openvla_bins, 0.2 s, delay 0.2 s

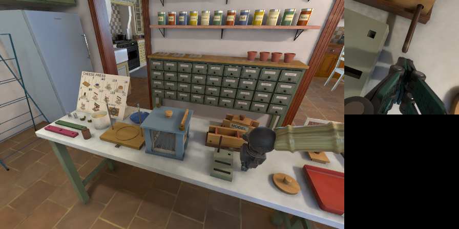R 326 226 700, 10 62 78, 96 13 -23, 0. Base. Camera 581, 0 -86 -51

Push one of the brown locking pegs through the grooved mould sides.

129 125 133 128 128 128 0 128 128 128
